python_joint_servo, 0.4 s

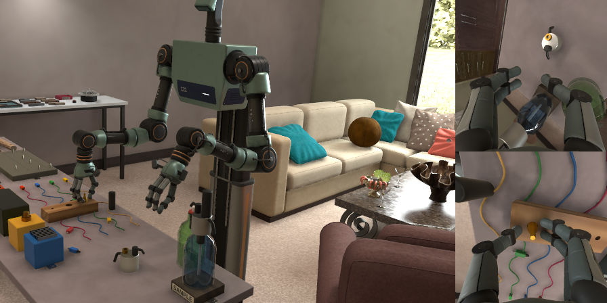R joints 11 -2 83 -2 -95 -14, 480 -221 59, 0 0 -100, 97 25 0, 29, tips 0 -23 145, 12 23 146, -12 23 146. L joints -3 16 119 8 -81 26, 514 308 208, 56 8 -82, -77 -30 -56, 32, tips 0 25 145, 12 -24 146, -12 -24 146. Torso joints 917. Base. Camera 1235 1315 720, -68 -68 -26, -72 69 7
right.servo_j([0.197, -0.039, 1.457, -0.033, -1.656, -0.245])
right.gripper.move(0.029)
right.move_thumb(0.000, -0.023, 0.145)
right.move_index(0.012, 0.023, 0.146)
right.move_middle(-0.012, 0.023, 0.146)
left.servo_j([-0.054, 0.274, 2.076, 0.143, -1.417, 0.455])
left.gripper.move(0.032)
left.move_thumb(0.000, 0.025, 0.145)
left.move_index(0.012, -0.024, 0.146)
left.move_middle(-0.012, -0.024, 0.146)
torso.move(0.917)
base.move(0.000, 0.000, 0.000)

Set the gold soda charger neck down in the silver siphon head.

right.servo_j([0.196, -0.038, 1.453, -0.032, -1.650, -0.245])
right.gripper.move(0.014)
right.move_thumb(0.000, -0.015, 0.145)
right.move_index(0.012, 0.015, 0.146)
right.move_middle(-0.012, 0.015, 0.146)
left.servo_j([-0.054, 0.273, 2.076, 0.142, -1.417, 0.454])
left.move_index(0.012, -0.023, 0.146)
